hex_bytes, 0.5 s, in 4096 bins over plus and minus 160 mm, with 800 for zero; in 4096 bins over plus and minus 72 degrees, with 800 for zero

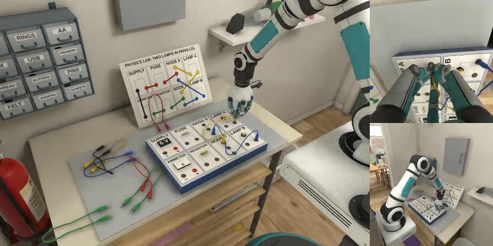R 232 707 932, 0 100 0, -43 0 -90, 6, tips 0 -11 147, 14 -5 149, 8 6 145, 0 12 147, -9 -2 146. Base. Camera 811, 1 63 77, 100 -1 0

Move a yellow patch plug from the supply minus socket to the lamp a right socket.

7FC7FD803800800800E978008008007E88077ED7FD8117ED7E57E68037677CE84E800800800
